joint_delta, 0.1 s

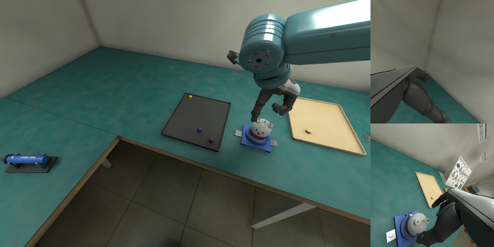R joints 135 23 -116 103 92 -104 140, 532 -195 111, -6 -4 -100, 34 -94 2, 49, tips 15 3 124, 16 91 125, 6 43 80. L joints 153 42 -84 116 74 -98 143, 531 153 432, 69 -45 -56, -57 -82 -4, 96, tips 15 12 123, 21 -106 124, 4 -106 125. Torso joints 156. Base. Camera 216 8 404, 66 7 -75, 10 -99 0

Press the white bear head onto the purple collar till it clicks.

R500500500500500500500539t500485499i505512500m498554546
